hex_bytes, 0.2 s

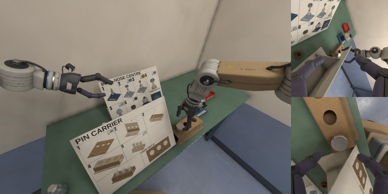R 194 479 342, -11 99 1, 12 2 -99, 73, tips 0 -45 146, 0 45 146. L -164 262 347, 76 50 41, 58 -81 -7, 64, tips 0 40 146, 0 -40 146. Base. Head 3 41. Camera 611, 0 66 75, 100 0 0

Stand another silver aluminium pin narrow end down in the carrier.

76C82B6BF82363283568B8008008008008008008227237A496D78091D7E1800800800800800800800800800800800
